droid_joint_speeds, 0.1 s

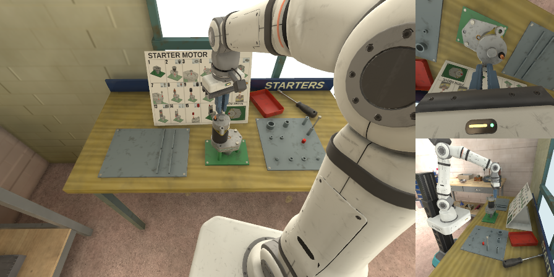R joints -31 7 108 0 65 171, 436 227 198, 0 0 -100, -65 76 0, 9. Torso joints 407. Camera -3 167 605, 60 14 -79, 23 -97 0

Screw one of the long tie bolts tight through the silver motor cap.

[0.00, 0.01, -0.01, 0.00, 0.01, 0.00, 0.83, 0.000]
